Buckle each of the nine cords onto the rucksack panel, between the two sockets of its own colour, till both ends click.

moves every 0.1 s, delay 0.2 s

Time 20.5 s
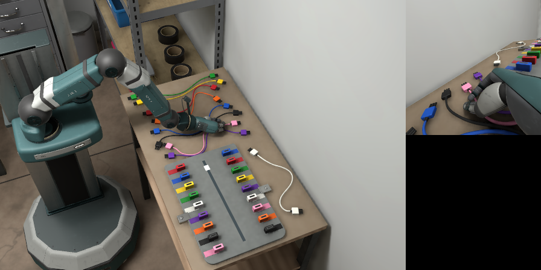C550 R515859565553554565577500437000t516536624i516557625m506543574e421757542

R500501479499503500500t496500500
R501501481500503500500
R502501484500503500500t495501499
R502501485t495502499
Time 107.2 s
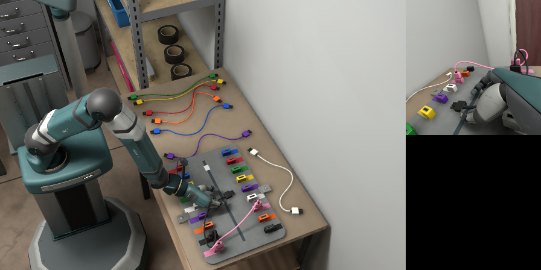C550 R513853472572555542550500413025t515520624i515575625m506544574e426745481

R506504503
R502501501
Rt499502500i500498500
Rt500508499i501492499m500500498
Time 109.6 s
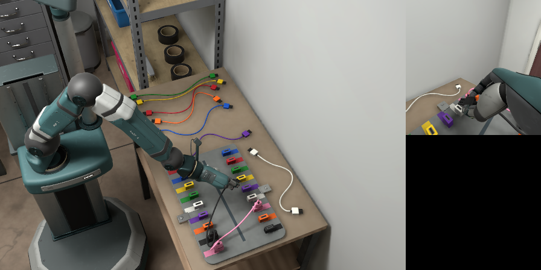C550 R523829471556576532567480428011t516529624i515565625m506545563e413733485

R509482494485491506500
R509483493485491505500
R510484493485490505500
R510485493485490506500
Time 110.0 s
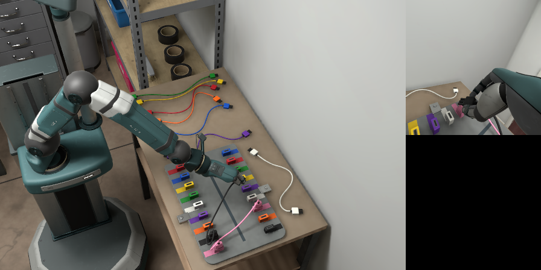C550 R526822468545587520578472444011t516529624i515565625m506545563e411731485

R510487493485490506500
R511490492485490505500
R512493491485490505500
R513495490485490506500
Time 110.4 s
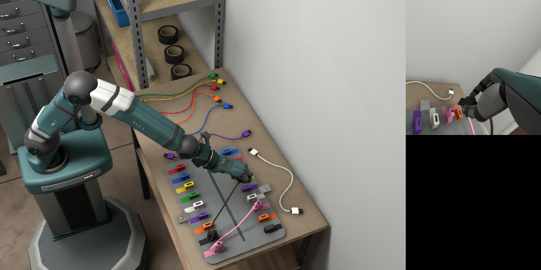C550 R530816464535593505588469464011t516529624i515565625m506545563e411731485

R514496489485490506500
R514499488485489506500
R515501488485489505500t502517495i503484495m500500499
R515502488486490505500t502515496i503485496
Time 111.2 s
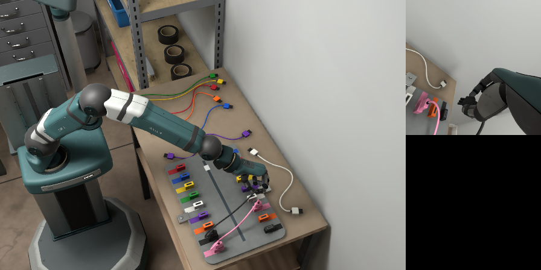C550 R542815453522594473598479506010t516530624i516565625m506545562e421740481

R514504487486488506500t503530488i505471487
R514508487486488506500i506471487
R514514487487489505500
R511528490490491504500
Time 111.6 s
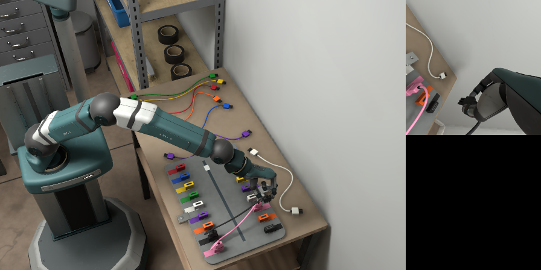C550 R548816447520588457596491527010t516530624i516565625m506545562e427747479

R507541493493493503500
R504546497496496501500
R501543499t502524491i504477491m500501500
R500533500t501516495i503484495m500501499
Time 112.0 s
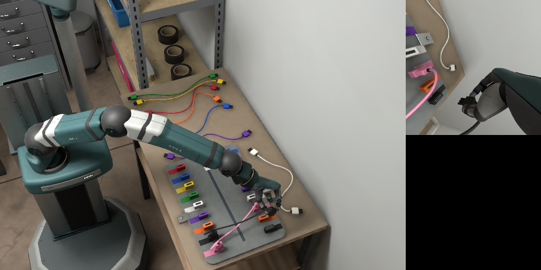C550 R553830442521583448592502539010t516530624i515564625m506545562e434757477

R499523500500500500500t501512496i502488496
R499512500
Ri502487496m500500501
hold
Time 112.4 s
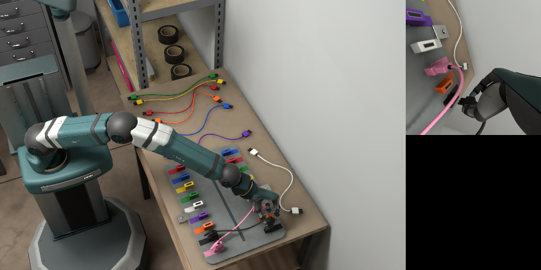C550 R553843442521582447592502539011t516530624i515565625m506546562e437764476

hold
R500500501
R499501502499499500500
R499501502498498500500
R499501501
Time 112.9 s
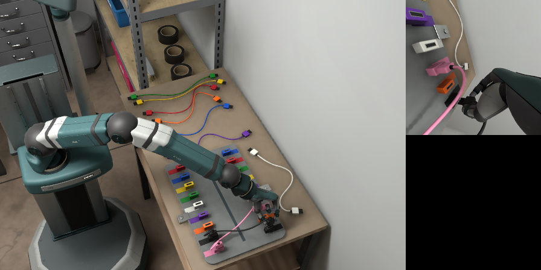C550 R553843442521582447592502539011t517530624i515565625m506546562e437764476

R499502501
R499502500
R499503500
R500503500
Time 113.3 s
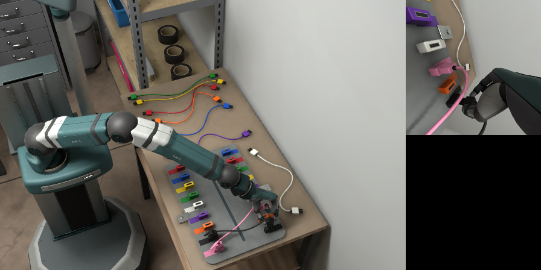C550 R552844443522581446591502541011t517530624i515565625m506546562e437764476

R500503500
R500503500
R499504500500500499500
R499504500500500498500
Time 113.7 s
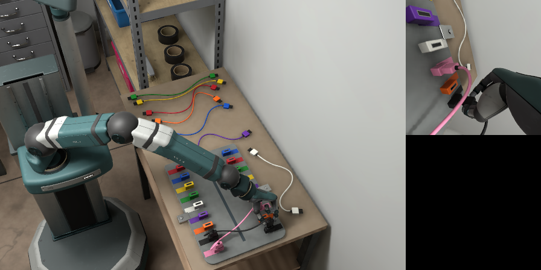C550 R552846443522581446591502541011t517530624i515565625m506546562e437764476

R500505499t501514496i503485495
R500506499500500499500t501517495i503482494
Rt502521494i503479493
Rt503524491i504476491
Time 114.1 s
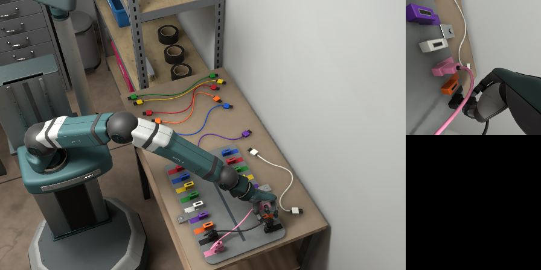C550 R552846443524581446591500541011t516530623i515565624m506546562e437764476

Rt504527490i505474490
Rt505530488i506471487
Ri503470487
Ri499470486
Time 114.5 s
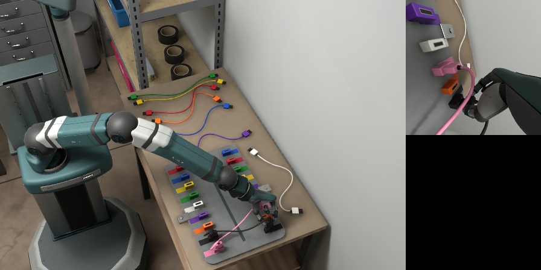C550 R552846443525580446591500541009t515531623i522565625m506546563e437764476

Rt506529488i505471487
hold
hold
hold
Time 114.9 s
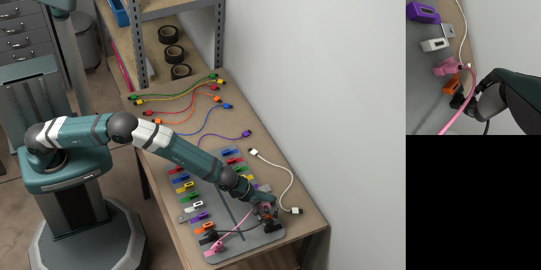C550 R552847443524580446591500541010t516530624i515565624m506546563e437764476

R500501500500500500500
R499499500500500499500
hold
R500499500t504526490i504473489
R500500500500500499500t503519494i503480493m500500499
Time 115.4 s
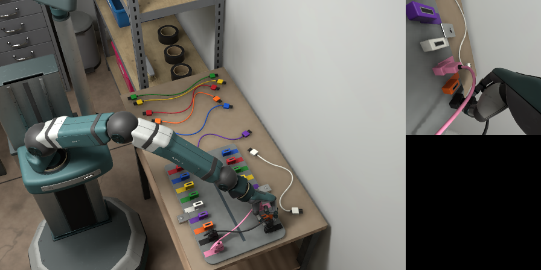C550 R552847443525580446591499541010t517530624i516565625m506546563e437764476

R499502500t502512497i501487496
R499503500500500499500
R500504500t502516495i501484495
Rt503520494i503481494m500500501
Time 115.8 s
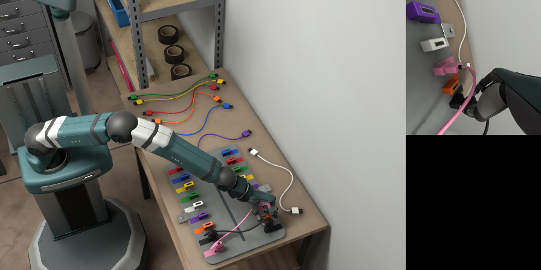C550 R552847443526580445591498540011t517529624i516565625m507546562e437764476

Rt503523492i504478492
Rt503526490i504475490
Rt504529488i505472488
Rt504530487i506471487
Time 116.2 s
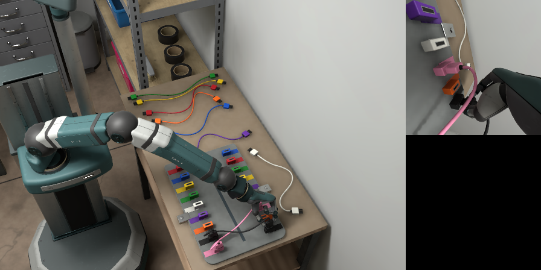C550 R552847443526580445591498540011t517530624i515564625m507546562e437764476

R500503499
R501504498500500501500
R501506498500500502500
R501508498
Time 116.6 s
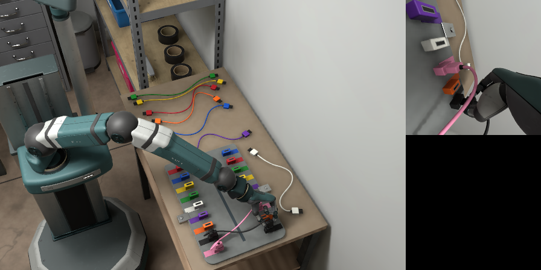C550 R552847443526580445591498540010t517530624i515564624m507546563e437764476

R500510498500501499500
R500511498500501498500
R500512499500501498500
R500514499
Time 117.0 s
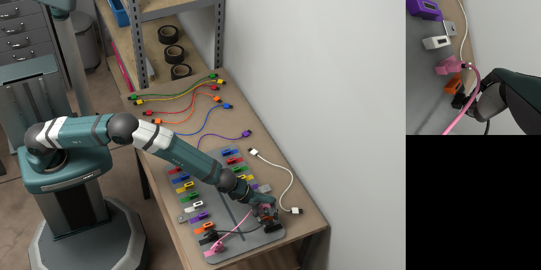C550 R552848442526579445592497540010t516530623i515565624m507546563e438765476

R500515498501501499500
R500516498t503530488
R500517499500500500500
hold
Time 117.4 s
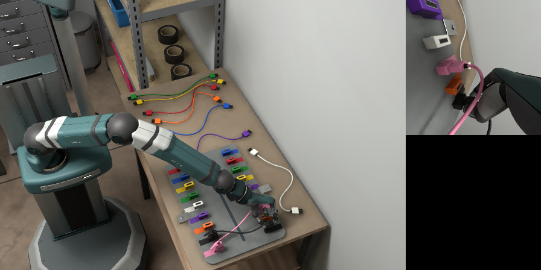C550 R552849442529579445592494539010t514530623i515564624m507546563e438765476

hold
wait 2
R501508499i506470487
R501504500t504522493i504477492m500500502
R501503500t503505499i502493498m500498506
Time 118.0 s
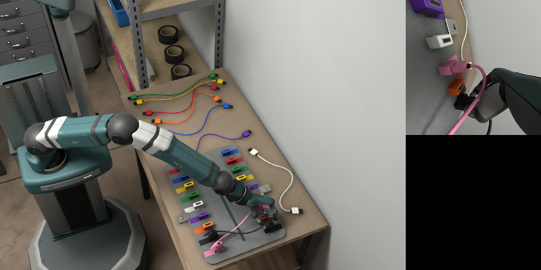C550 R552850442530578445592493539010t513531623i515565624m507546563e438766476

R501502500t502491501i500507501m500499507
R501501500t501489501i500509501m500499509
R500498500t501488501i499510501
R499487502t500493500i500505500m500499504
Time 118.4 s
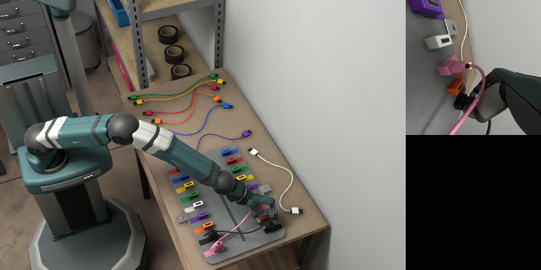C550 R552850442529579445592494539011t514529623i515567625m507544567e437765476

R497476504t500498500i500501500m500500502
R495466506500499500500
R494456508i500499500
R492450510500499500500t500501500
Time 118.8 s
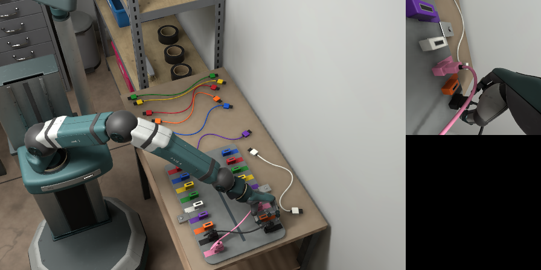C550 R552845443529579445592494540026t515519624i515575625m507543574e436762476

R489450513500499500500
R485460525500497501500
R481474538500495501500
R479488546500494500500
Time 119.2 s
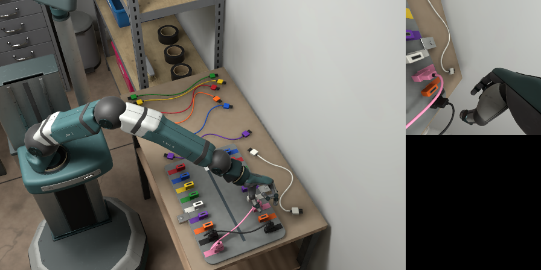C550 R549825447530578446591494541025t515519624i515574625m507544574e429749480

R479499548501494500500
R480505550505496499500
R482508550509499499500
R488509541513503498500
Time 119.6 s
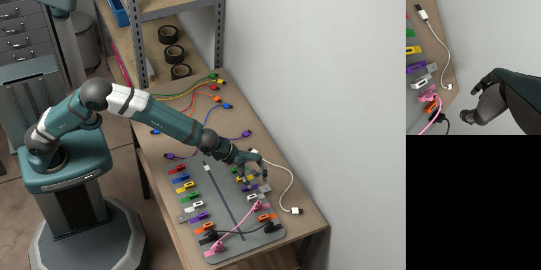C550 R540818466535579449587493549025t515519624i515574625m507544574e420738487

R493509531516507498500
R497508522516509498500
R499507517516509498500
R500506513516510497500
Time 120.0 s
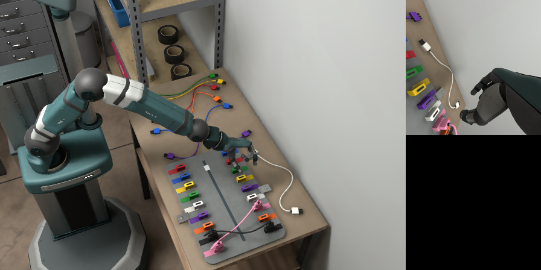C550 R535822484535585462588482543025t515519624i515574625m507544574e416735492

R500507512517510498500
R500507512516510498500
R500507512516509498500
R500506512516509498500
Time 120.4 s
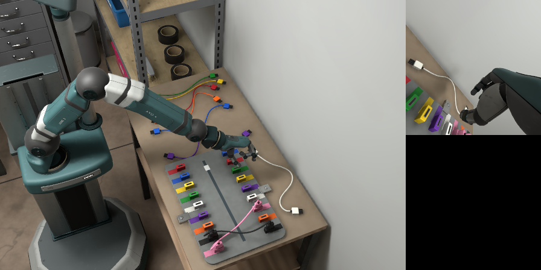C550 R534825490534592479593471524025t515519624i515574625m507544574e417735493

R500507512517509498500
R500507511517509498500
R500507511516509498500
R499507511516509498500
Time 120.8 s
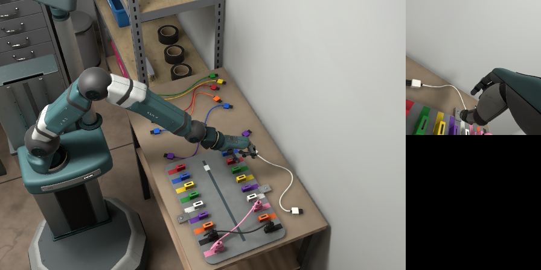C550 R535828496535594497594465503025t515519624i515574625m507544574e419736494

R499508511517509498500
R499508512517509498500
R499508512517508498500t500505500i500494500
R499508512517508499500t500511500i500488500
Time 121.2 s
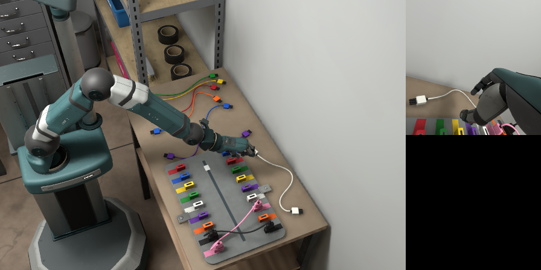C550 R535832502539591515591464481025t515519624i515574625m507544574e420738495

R499508511517508499500t500511500i500488500
R500508511517508499500t500510500i501488500
R499508512517507499500t500508500i501494500
R499509512517507499500t500502500i501496500
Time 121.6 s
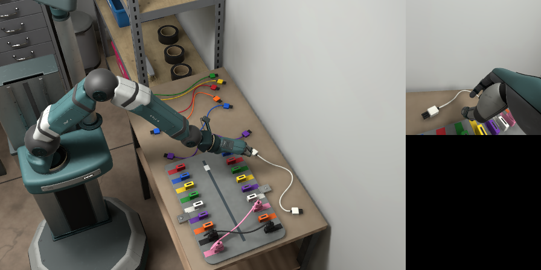C550 R534835508544584533587470461012t515528624i515565626m507544574e422740497

R499508512517507499500t500503500i500498500
R499509512517507499500t500501499i500496499
R499509512517507499500t501508498i501490497m500500498
R499508511517506499500t500502500i500497499m499500500
